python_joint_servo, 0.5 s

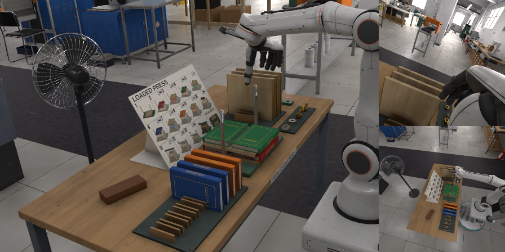R joints 14 -4 105 -73 76 80, 542 -288 269, 23 -23 -95, -7 -97 22, 105, tips 21 -3 177, 30 123 178, 6 122 178, -18 121 173, -39 130 154. Torso joints 425. Base. Camera -136 1120 762, 53 -74 -41, -83 -56 -8
arm.servo_j([0.238, -0.075, 1.833, -1.280, 1.326, 1.393])
arm.gripper.move(0.105)
arm.move_thumb(0.021, -0.003, 0.177)
arm.move_index(0.030, 0.123, 0.178)
arm.move_middle(0.006, 0.122, 0.178)
arm.move_ring(-0.018, 0.121, 0.173)
arm.move_little(-0.039, 0.130, 0.154)
torso.move(0.425)
base.move(0.000, 0.000, 0.000)

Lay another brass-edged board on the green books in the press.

arm.servo_j([0.356, 0.168, 1.645, -1.386, 1.196, 1.362])
arm.gripper.move(0.065)
arm.move_thumb(0.021, 0.016, 0.177)
arm.move_index(0.030, 0.100, 0.178)
arm.move_middle(0.006, 0.097, 0.178)
arm.move_ring(-0.018, 0.097, 0.173)
arm.move_little(-0.039, 0.108, 0.155)
